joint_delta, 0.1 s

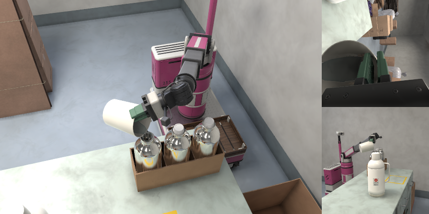R joints 27 114 183 209 -61 -71 147, 708 -566 1238, 5 -95 -30, 0 -30 96, 11. Camera 1358 -646 1997, -65 18 -74, 26 97 0

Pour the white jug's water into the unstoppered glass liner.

R500499500500495502501489
